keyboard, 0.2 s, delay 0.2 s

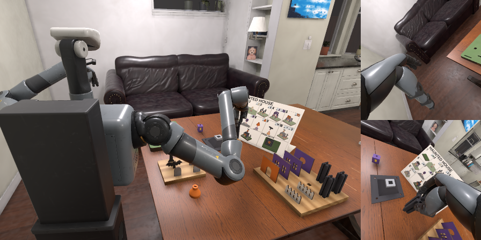R 308 453 956, 3 100 4, 47 -5 88, 19, tips 17 28 123, 25 63 125, 6 63 124, -14 43 56. L -499 301 1097, 0 100 0, 6 0 -100, 96, tips 17 13 122, 29 -106 123, 6 -107 125, -18 -107 121. Base. Camera 673, 0 42 91, 100 -1 0

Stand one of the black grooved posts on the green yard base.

R> a36 f3 w30 q4 x15
